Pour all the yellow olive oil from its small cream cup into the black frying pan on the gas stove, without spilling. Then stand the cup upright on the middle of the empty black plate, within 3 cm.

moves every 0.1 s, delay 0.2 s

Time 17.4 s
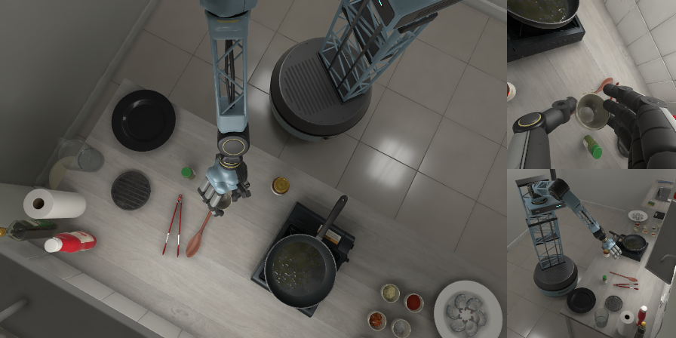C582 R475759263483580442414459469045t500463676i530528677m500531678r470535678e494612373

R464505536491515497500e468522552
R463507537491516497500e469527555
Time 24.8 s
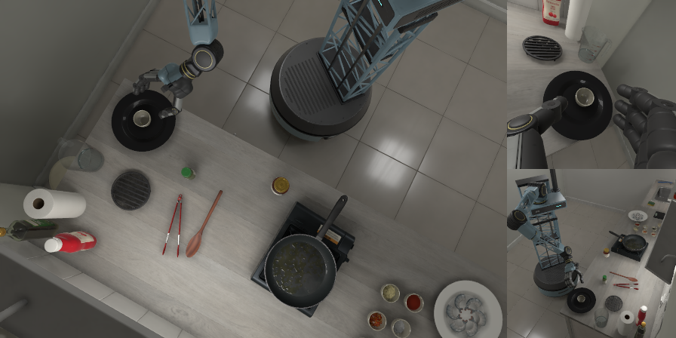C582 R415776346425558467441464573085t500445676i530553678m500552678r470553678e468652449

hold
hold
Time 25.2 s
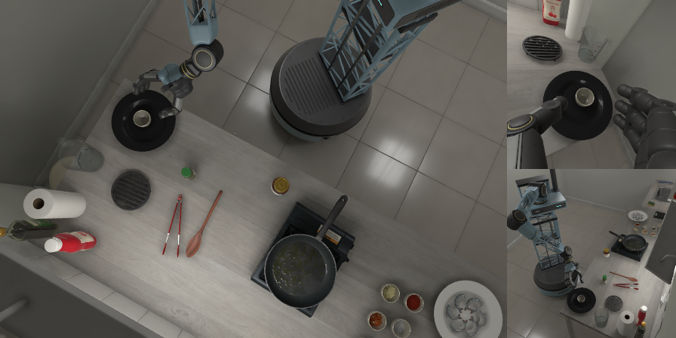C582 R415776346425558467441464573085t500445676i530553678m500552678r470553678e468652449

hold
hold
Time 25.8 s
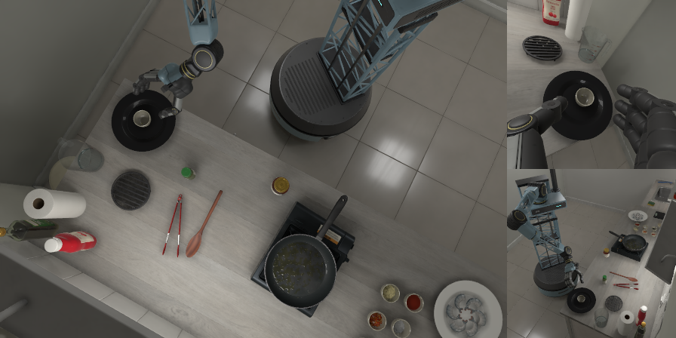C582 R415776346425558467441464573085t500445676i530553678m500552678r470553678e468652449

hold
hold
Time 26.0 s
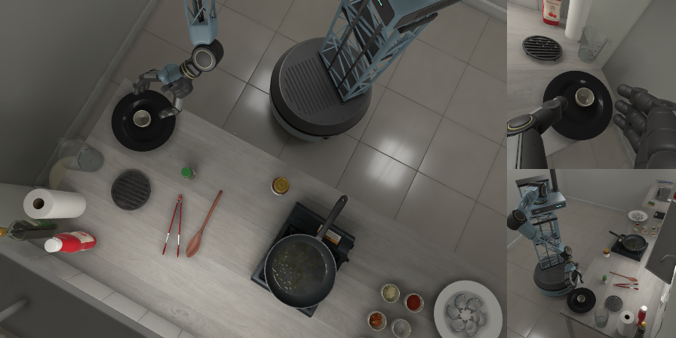C582 R415776346425558467441464573085t500445676i530553678m500552678r470553678e468652449

hold
hold
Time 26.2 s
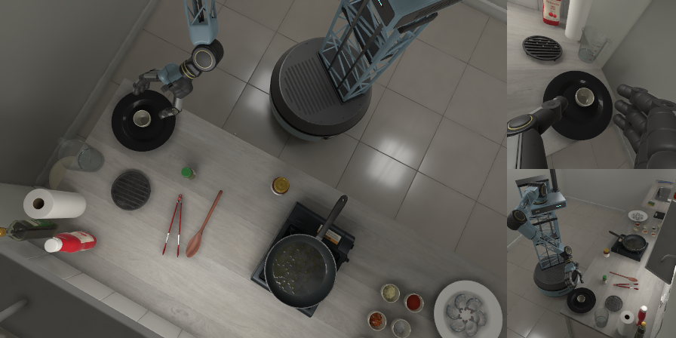C582 R415776346425558467441464573085t500445676i530553678m500552678r470553678e468652449

hold
hold
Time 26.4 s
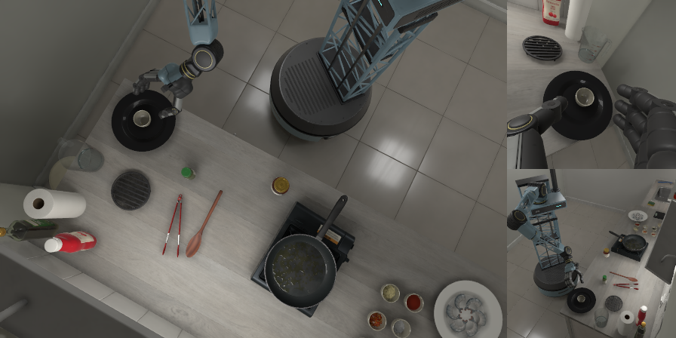C582 R415776346425558467441464573085t500445676i530553678m500552678r470553678e468652449

hold
hold
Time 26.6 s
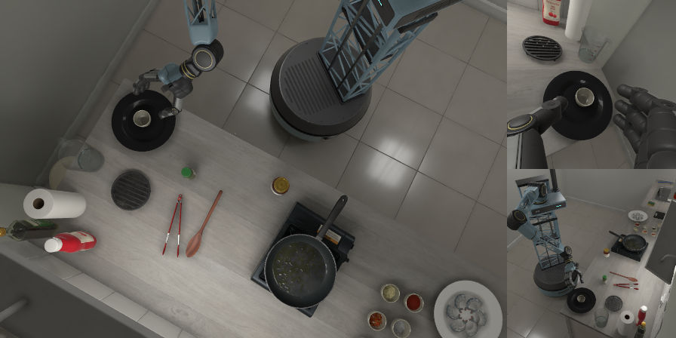C582 R415776346425558467441464573085t500445676i530553678m500552678r470553678e468652449

hold
hold
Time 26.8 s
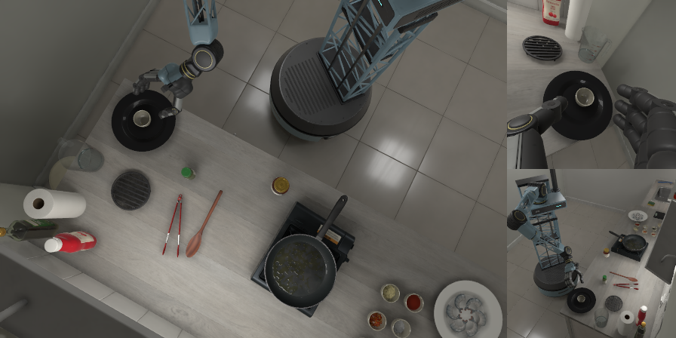C582 R415776346425558467441464573085t500445676i530553678m500552678r470553678e468652449

hold
hold
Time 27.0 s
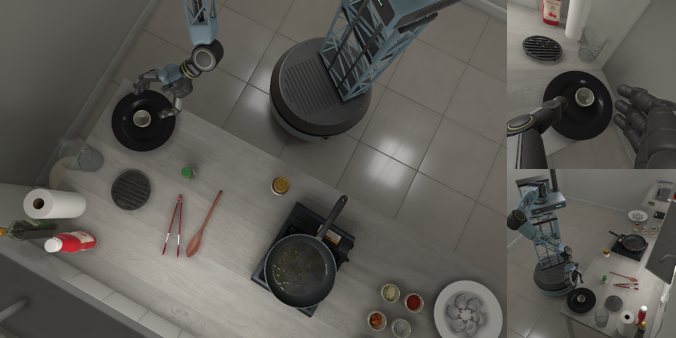C582 R415776346425558467441464573085t500445676i530553678m500552678r470553678e468652449

hold
hold
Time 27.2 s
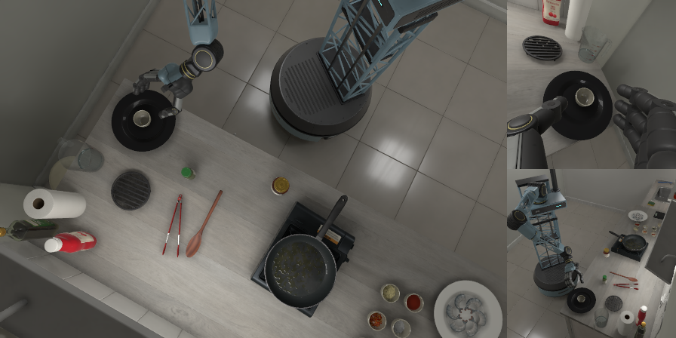C582 R415776346425558467441464573085t500445676i530553678m500552678r470553678e468652449

hold
hold
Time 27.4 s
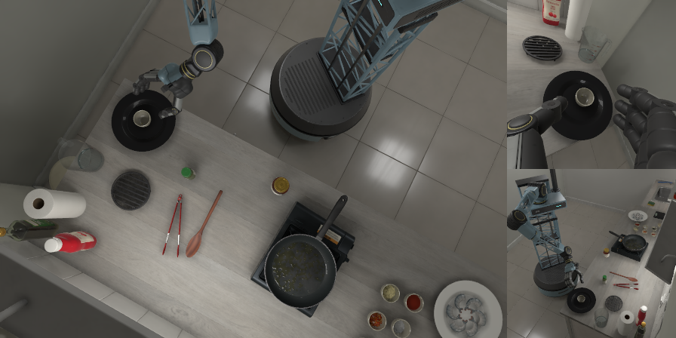C582 R415776346425558467441464573085t500445676i530553678m500552678r470553678e468652449

hold
hold
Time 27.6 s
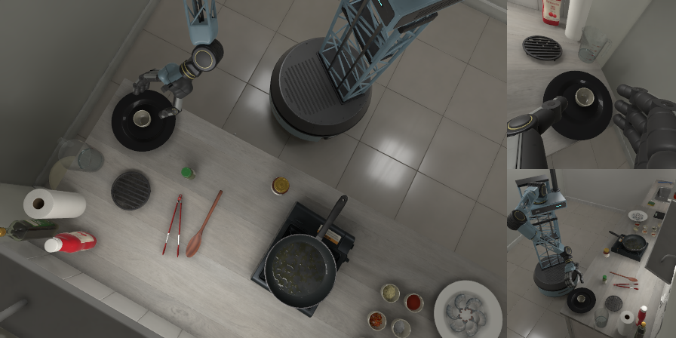C582 R415776346425558467441464573085t500445676i530553678m500552678r470553678e468652449

hold
hold
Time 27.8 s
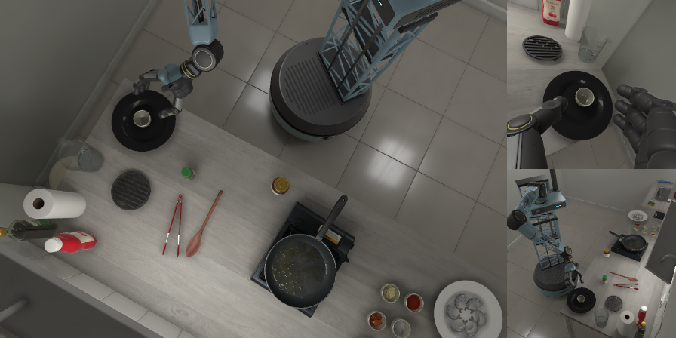C582 R415776346425558467441464573085t500445676i530553678m500552678r470553678e468652449

hold
hold
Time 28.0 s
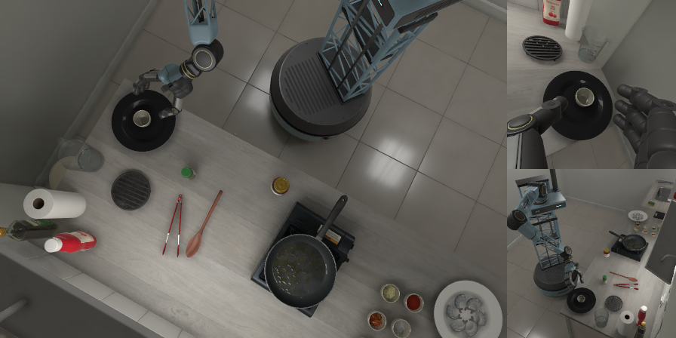C582 R415776346425558467441464573085t500445676i530553678m500552678r470553678e468652449

hold
hold
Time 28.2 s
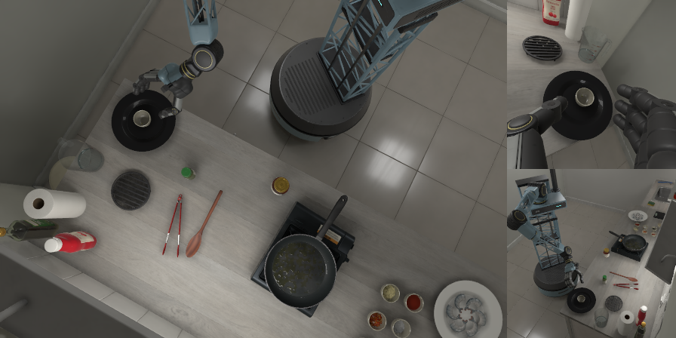C582 R415776346425558467441464573085t500445676i530553678m500552678r470553678e468652449

hold
hold
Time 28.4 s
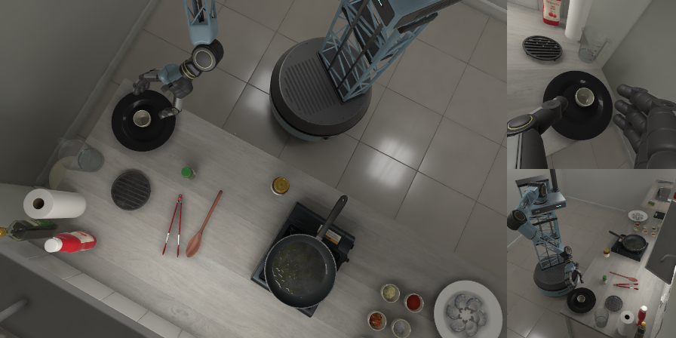C582 R415776346425558467441464573085t500445676i530553678m500552678r470553678e468652449

hold
hold
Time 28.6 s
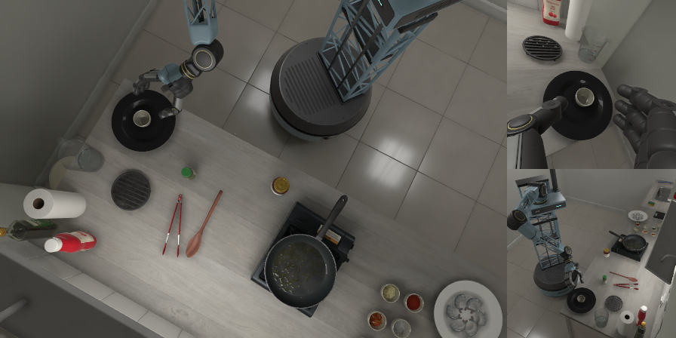C582 R415776346425558467441464573085t500445676i530553678m500552678r470553678e468652449

hold
hold
